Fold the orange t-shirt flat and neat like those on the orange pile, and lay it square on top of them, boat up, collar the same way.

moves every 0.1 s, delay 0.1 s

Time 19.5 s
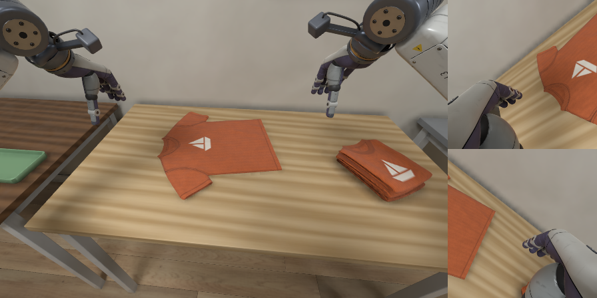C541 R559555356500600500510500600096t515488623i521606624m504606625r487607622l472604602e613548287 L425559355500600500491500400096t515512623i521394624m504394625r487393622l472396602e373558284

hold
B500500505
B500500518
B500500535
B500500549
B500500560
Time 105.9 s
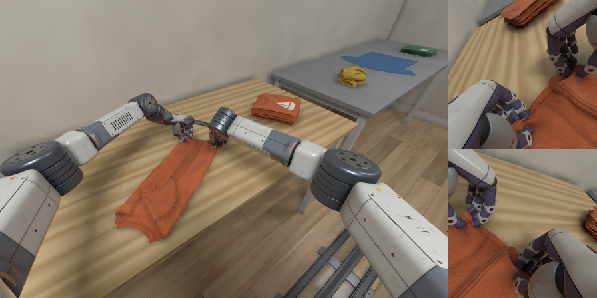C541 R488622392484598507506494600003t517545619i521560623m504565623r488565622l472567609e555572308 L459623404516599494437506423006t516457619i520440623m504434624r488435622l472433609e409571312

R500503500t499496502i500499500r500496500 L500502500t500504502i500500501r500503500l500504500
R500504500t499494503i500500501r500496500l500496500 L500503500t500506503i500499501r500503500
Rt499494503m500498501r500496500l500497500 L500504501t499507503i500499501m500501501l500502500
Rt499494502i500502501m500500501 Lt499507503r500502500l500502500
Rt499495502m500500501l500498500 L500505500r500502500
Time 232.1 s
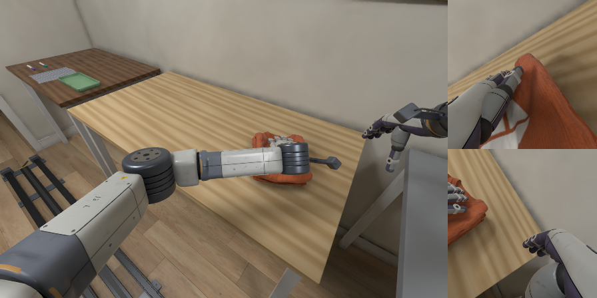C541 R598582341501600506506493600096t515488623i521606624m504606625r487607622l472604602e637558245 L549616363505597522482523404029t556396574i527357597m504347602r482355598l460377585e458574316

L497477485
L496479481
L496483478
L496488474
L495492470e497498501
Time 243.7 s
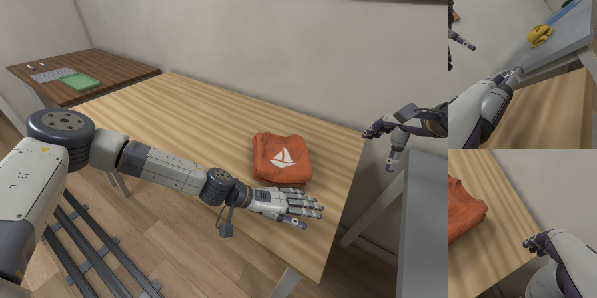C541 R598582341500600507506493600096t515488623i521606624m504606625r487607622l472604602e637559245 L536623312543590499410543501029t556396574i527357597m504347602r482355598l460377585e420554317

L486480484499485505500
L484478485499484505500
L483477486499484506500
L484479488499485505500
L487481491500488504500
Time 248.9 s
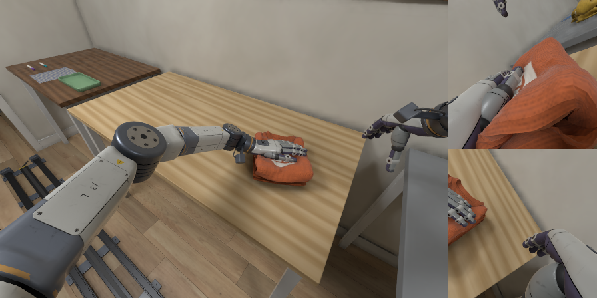C541 R598582341501600507506493600096t515488623i521606624m504606625r487607622l472604602e637559245 L548628369547588492412546492030t556396574i527356597m504347601r482355598l460377585e454565319

Ll500501500
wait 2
Lt501500500l501501502
L500501500l501502502
Ll501501502
Ll500500501
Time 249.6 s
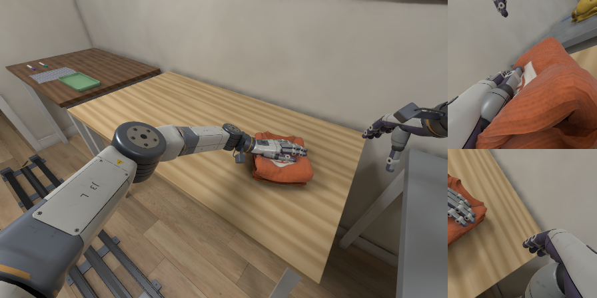C541 R598582341501600507506493600096t515488623i521606624m504606625r487607622l472604602e637559245 L548628369547588492412546492029t556396574i527356597m504347601r482355598l460378585e454565319

Ll500499500
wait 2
Ll499500500
L500501502
L501501504t500501500
L501501504
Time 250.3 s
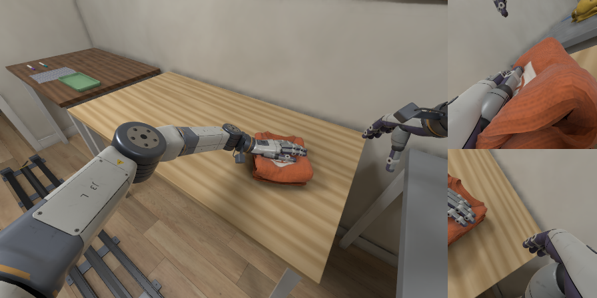C541 R598582341501600507506493600096t515488623i521606624m504606625r487607622l472604602e637559245 L547628369547588492412546492029t556396574i527356597m504347601r482355598l460377585e455565319

L501501504
L501501504t501500500
L501501504t499499500
L500501504t499499500
L501501505
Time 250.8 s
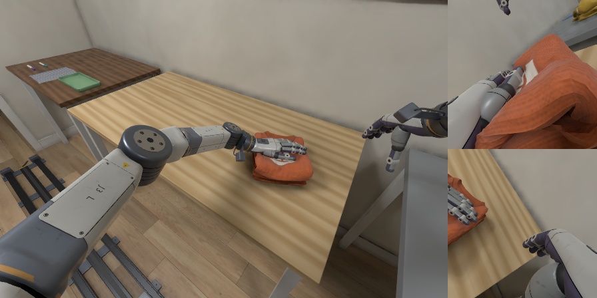C541 R598582341501600507506493600096t515488623i521606624m504606625r487607622l472604602e637559245 L548628371547588492412546492030t556397574i527357597m504347601r482355598l460377585e457566318

L501501505
L501501504r500500499l500501500
L500501504e504508498
L501501504l501500500e505510497
L500501505l500499500
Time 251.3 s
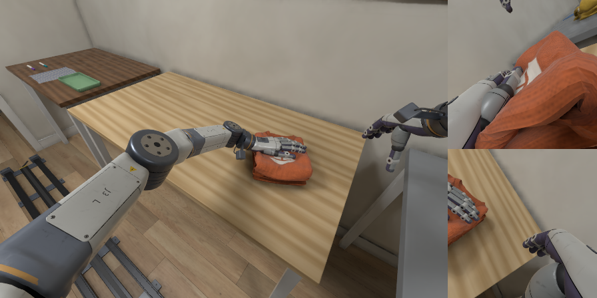C541 R598582341501600507506493600096t515488623i521606624m504606625r487607622l472604602e637559245 L548628374547588492412546492029t555396574i527357597m504347601r483355597l460378585e460570317

L501501504
Lt501500500r500500501
hold
Ll500500499
hold
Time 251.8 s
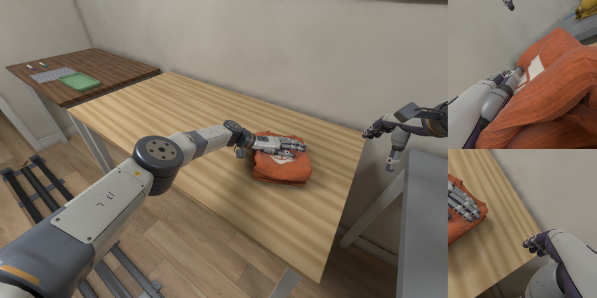C541 R598582341501600507506493600096t515488623i521606624m504606625r487607622l472604602e637559245 L548628375547588492412546492030t556396574i527357597m504347601r483355597l460377585e462571316

Lt501501500r499501501l500501500
hold
Lt499500501l500500501
hold
hold
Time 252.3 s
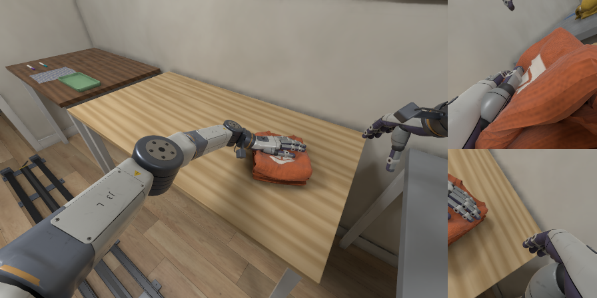C541 R598582341501600507506493600096t515488623i521606624m504606625r487607622l472604602e637559245 L548628375547588492412546492030t557397575i527357597m504347601r482355598l460377585e462571316

hold
hold
Lt500500499
L500500501
Lt499499499
L500501502
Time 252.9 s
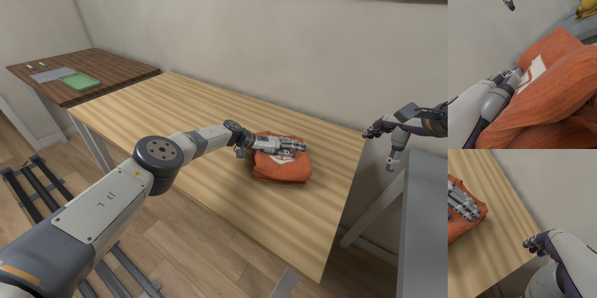C541 R598582341501600507506493600096t515488623i521606624m504606625r487607622l472604602e637559245 L548628375547588492412546492030t556396574i527357597m504347601r482355598l460377585e463571316

L500501503
L500500503
L500500503500500499500
L500500503t500500501r500500499
L500500503
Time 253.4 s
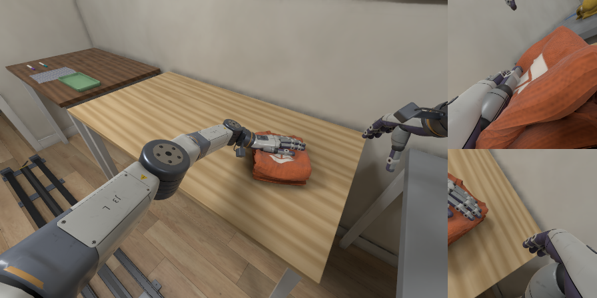C541 R598582341501600507506493600096t515488623i521606624m504606625r487607622l472604602e637559245 L549628376548587492412547492029t555396574i527357597m504347601r482355598l460377585e467573315

L500499502t501501501
L500497500
L499495501r500500501
L499493500t499500500e490496504
L500491499e487494504
